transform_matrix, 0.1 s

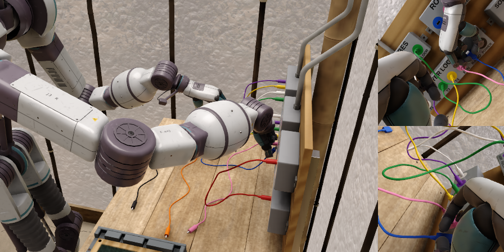R 838 31 117, 38 -4 -92, 22 98 4, 3, tips 24 40 133, 28 72 136, 9 56 78. L 667 180 170, 49 15 -86, -84 33 -42, 14, tips 24 -34 133, 26 -83 135, 9 -54 93. Base. Camera 571 -1038 872, -1 85 -52, 100 2 0
right matrix: -0.898 0.215 0.385 0.838 0.216 0.976 -0.043 0.031 -0.385 0.045 -0.922 0.117; gripper: 0.003; thumb: 0.024 0.040 0.133; index: 0.028 0.072 0.136; middle: 0.009 0.056 0.078
left matrix: -0.218 -0.845 0.489 0.667 -0.931 0.330 0.154 0.180 -0.291 -0.422 -0.859 0.170; gripper: 0.014; thumb: 0.024 -0.034 0.133; index: 0.026 -0.083 0.135; middle: 0.009 -0.054 0.093
base: 0.000 0.000 0.000

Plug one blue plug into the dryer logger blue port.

right matrix: -0.894 0.232 0.384 0.819 0.231 0.972 -0.049 0.033 -0.385 0.045 -0.922 0.117; gripper: 0.000; thumb: 0.025 0.048 0.129; index: 0.029 0.064 0.131
left index: 0.026 -0.083 0.136; middle: 0.009 -0.055 0.092
